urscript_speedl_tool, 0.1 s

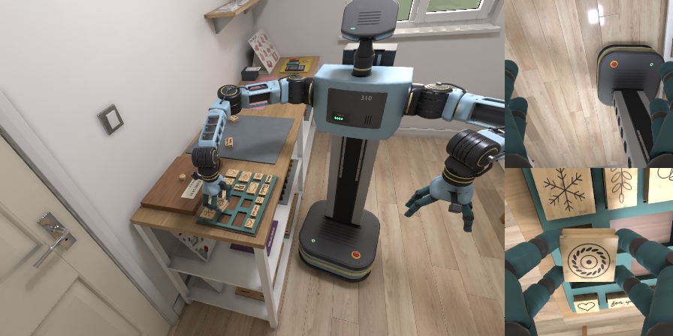R -210 696 651, 1 100 1, 48 -1 88, 41, tips 19 -28 131, 19 29 131, -19 29 131, -19 -28 131. L 427 596 447, 0 100 0, -89 0 46, 112, tips 19 66 131, 19 -66 131, -19 -66 131, -19 66 131. Base. Camera 777, -8 64 77, 99 12 0

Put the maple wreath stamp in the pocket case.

speedl(in_tool([-0.014, -0.022, 0.072, 0.08, 0.00, -0.18]), a=5) # right
rq_move(195) # right
set_thumb([0.000, 0.000, 0.000]) # right
set_index([0.000, 0.000, 0.000]) # right
set_middle([0.000, 0.000, 0.000]) # right
set_ring([0.000, 0.000, 0.000]) # right
speedl(in_tool([0.001, -0.003, 0.001, 0.00, 0.00, 0.00]), a=5) # left
rq_move(0) # left
set_thumb([0.000, 0.000, 0.000]) # left
set_index([0.000, 0.000, 0.000]) # left
set_middle([0.000, 0.000, 0.000]) # left
set_ring([0.000, 0.000, 0.000]) # left
set_base([0.000, 0.000, 0.00])
